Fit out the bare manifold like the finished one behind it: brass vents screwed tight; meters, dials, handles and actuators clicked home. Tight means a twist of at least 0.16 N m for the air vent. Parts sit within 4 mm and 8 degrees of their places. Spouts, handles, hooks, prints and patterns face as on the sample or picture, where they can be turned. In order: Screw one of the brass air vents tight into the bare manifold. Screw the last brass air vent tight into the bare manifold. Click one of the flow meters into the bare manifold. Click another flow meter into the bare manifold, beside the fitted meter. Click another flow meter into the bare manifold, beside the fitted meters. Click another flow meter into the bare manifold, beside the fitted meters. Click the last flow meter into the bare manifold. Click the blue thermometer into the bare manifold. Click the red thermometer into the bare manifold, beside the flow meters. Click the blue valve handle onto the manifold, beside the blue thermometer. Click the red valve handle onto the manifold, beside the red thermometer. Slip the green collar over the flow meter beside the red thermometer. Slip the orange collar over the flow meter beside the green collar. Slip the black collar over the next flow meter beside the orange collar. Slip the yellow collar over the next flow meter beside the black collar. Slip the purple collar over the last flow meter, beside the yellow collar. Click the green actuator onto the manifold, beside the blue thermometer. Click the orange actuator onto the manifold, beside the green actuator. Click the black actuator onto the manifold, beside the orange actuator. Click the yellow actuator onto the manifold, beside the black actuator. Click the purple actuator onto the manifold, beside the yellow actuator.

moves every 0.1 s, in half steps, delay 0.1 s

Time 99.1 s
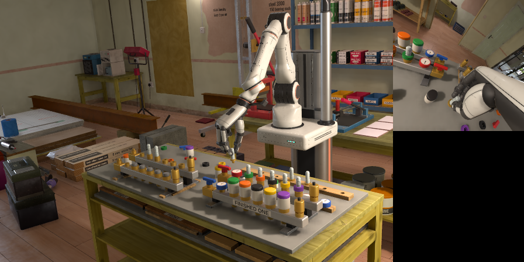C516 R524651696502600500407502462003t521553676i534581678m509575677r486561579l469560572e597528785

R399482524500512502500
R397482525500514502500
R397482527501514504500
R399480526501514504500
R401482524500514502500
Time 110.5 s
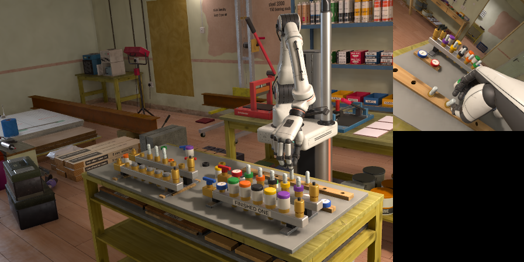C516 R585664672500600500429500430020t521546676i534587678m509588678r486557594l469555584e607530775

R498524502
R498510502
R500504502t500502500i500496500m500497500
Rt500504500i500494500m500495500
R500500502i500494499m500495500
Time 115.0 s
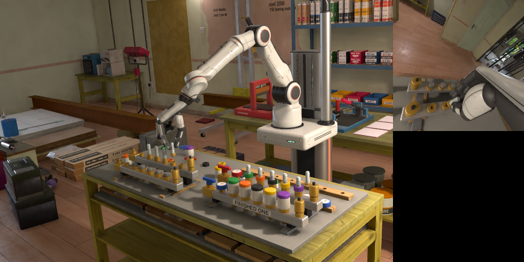C516 R462642703500600500401500483005t522551676i533580679m509575677r485561579l469560572e570540772

hold
hold
R502498500
hold
R502498502
Rt502509497i498489496
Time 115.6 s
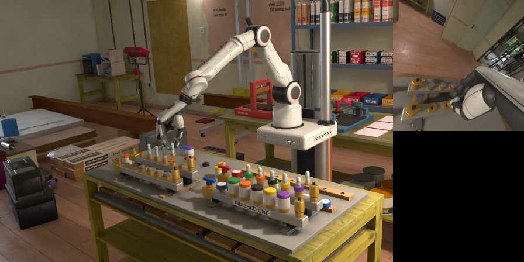C516 R462642702500600500401500483005t522551676i533580679m509576677r485561579l469560572e570540772

hold
hold
hold
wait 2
R498504502
R496512501
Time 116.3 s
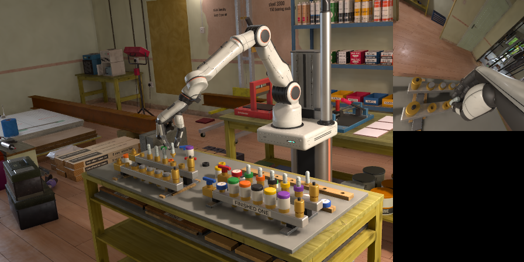C516 R462642703500600500401500483005t522552676i534580679m509576677r485561579l469560572e570540772

R498518500
R500518502
R500518502
R500516502
R500512502
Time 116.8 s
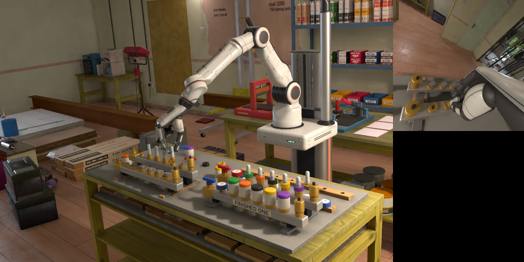C516 R461647702500600500401500483005t522552676i534580679m509576677r485561579l469560572e568541771

R502504502
R502500502
hold
hold
R502504502t503517495i497485495m500497499r500500501l501499501
R503512504t504526491i496481492m500492497
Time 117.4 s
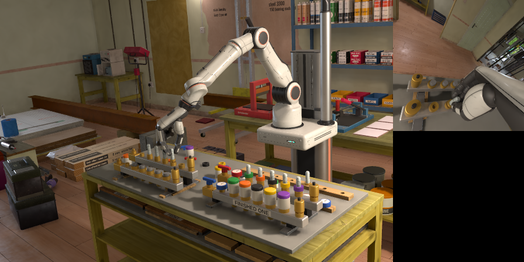C516 R461649702500600500401500483005t522552676i534580679m509576677r485561579l469560572e567541771

R503516504t504526490i496480492
R502514502t504524491r500501499
R502520502t505527490i495479492m499492497l500500499
R503522504t505531488i494478491m499491496
R505526503t504535485i494481492m498486492
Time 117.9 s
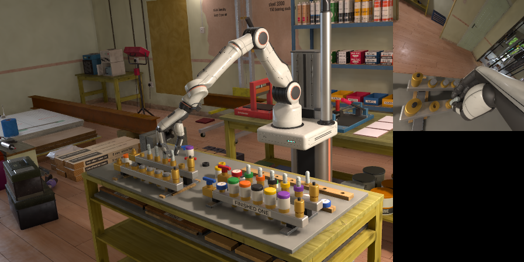C516 R461651702499600499401499483002t521552676i535577678m509574677r486561580l469559573e567542770

R505530503
hold
R503530506
hold
hold
R501518504
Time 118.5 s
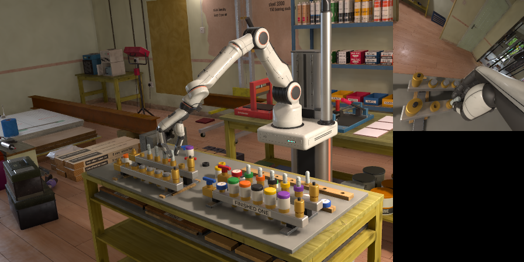C516 R462651702499600499401498483000t519554675i533578678m507572675r486561580l469559572e567542770

R501506504
R498500502
R498494502
Rm501491495
R498494502
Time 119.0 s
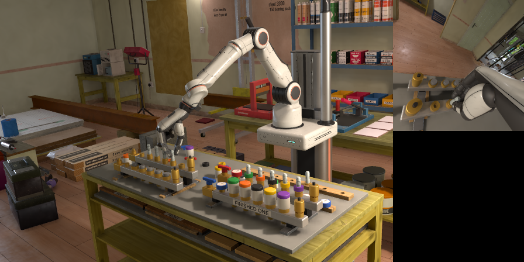C516 R462651702500600500401500483000t520553675i533579679m507570675r486561580l469559572e567542770

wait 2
Rt503526490i497484494m499493496
R500496500t501509497i499494498m500498498
Rt500499500i500501500m500501500
Rt500499500i499502500m500501500
Rt500498500i499502500m500502500
R500496500t500498500i499502500m500503500
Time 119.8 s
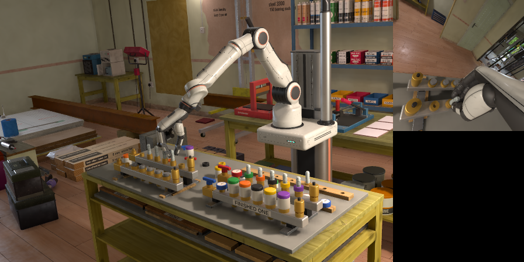C516 R461651703500600500401500484003t521551676i535581679m509571675r486561580l469559572e567542771

Rt500495500i499506500m501509501r500499502l500499502
Rt500494500i499506499m501516502r500500505
Rt500497501m500517503r500498505l501497507
Rt500500501i500500499m500510502r500495506l501499505
R502496502m500501501r500496506l502497505
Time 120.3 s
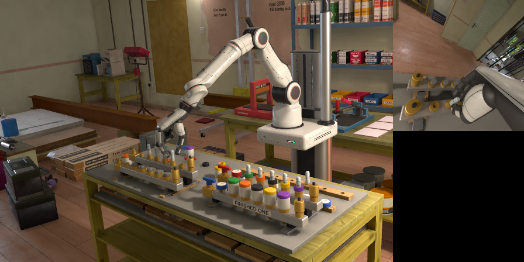C516 R461650702500600500401500483020t521545676i533588678m509586677r486560584l468557575e567542770

R502486502r500498505l501499506
R502472502m500497500
R510448498r500500503l501500503
R525436494500496500500t500499500m499500500r500500503l501500502
R558448483500490500500m500501500r500501502
